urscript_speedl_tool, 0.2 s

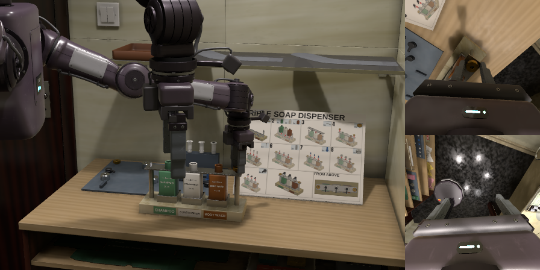R -43 275 833, 0 100 0, 15 0 -99, 110. L 109 565 1620, 0 100 0, 36 0 -93, 36. Base. Camera 721, 0 28 96, 100 -1 0

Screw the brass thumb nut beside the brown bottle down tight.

speedl(in_tool([0.000, 0.000, 0.000, 0.00, 0.00, 0.00]), a=5) # right
rq_move(0) # right
speedl(in_tool([0.000, 0.000, 0.000, 0.01, 0.00, 0.02]), a=5) # left
rq_move(201) # left
set_base([0.000, 0.000, 0.00])
